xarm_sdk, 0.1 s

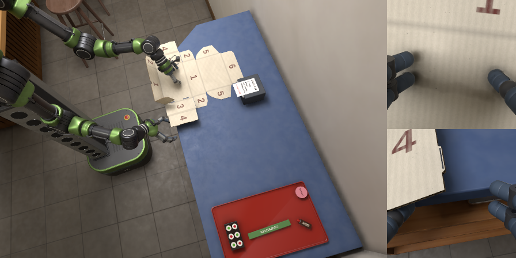R 507 -363 18, 78 -19 -59, -18 -98 8, 76, tips 0 -47 145, 12 46 147, -12 46 147. L 629 -62 22, 36 2 -93, -5 -100 -5, 75, tips 0 47 145, 12 -46 147, -12 -46 146. Base. Camera 569 -819 1137, 3 35 -93, 94 -33 -9
right.set_servo_cartesian([506.7, -363.4, 18.3, 172.2, -53.3, -4.1])
right.set_gripper_position(511)
right.move_thumb(0.0, -46.8, 145.1)
right.move_index(11.5, 46.3, 146.7)
right.move_middle(-11.5, 45.8, 146.9)
left.set_servo_cartesian([629.3, -62.3, 21.8, -177.2, -20.9, -3.9])
left.set_gripper_position(507)
left.move_thumb(0.0, 46.8, 145.4)
left.move_index(11.5, -45.7, 146.8)
left.move_middle(-11.5, -45.6, 146.4)
base.move(0.0, 0.0, 0.0)

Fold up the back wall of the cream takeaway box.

right.set_servo_cartesian([517.5, -350.5, 60.5, 178.2, -51.4, -4.4])
right.set_gripper_position(518)
right.move_thumb(0.0, -47.7, 146.1)
right.move_index(11.5, 45.9, 146.7)
right.move_middle(-11.5, 45.7, 147.0)
left.set_servo_cartesian([626.4, -60.2, 3.8, -176.0, -20.0, -4.4])
left.set_gripper_position(595)
left.move_thumb(0.0, 56.3, 145.4)
left.move_index(11.5, -46.2, 147.1)
left.move_middle(-11.5, -51.0, 147.3)
